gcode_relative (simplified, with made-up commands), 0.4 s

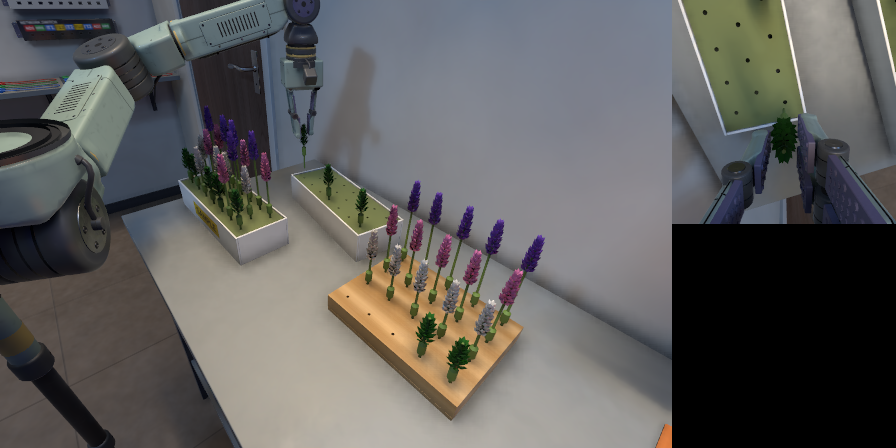R 723 221 196, 0 0 -100, -94 33 0, 20. Base. Camera 297 -447 461, 51 64 -56, 79 -61 2

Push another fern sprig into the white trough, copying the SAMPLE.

G91 G1 X-0.7 Y-1.6 Z-21.3 A0.0 B0.0 C0.0 S16.0
